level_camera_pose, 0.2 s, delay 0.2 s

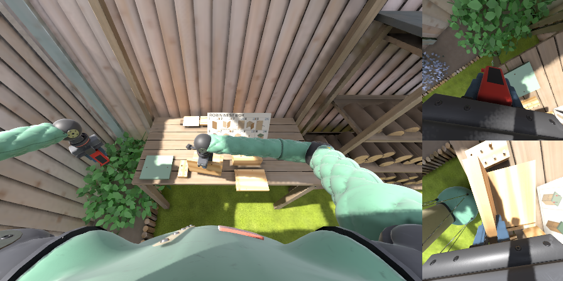R -33 721 382, 0 100 0, 17 0 99, 16. L -577 634 382, 1 100 0, 70 0 71, 42. Base. Head 0 52. Camera 1644, 0 79 61, 100 0 0
R492680346500600500517500599016 L356658345501600500570500571042 B500500500 E500500

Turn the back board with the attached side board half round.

R484680349500600500561500579000 L356658345501600500570500571032
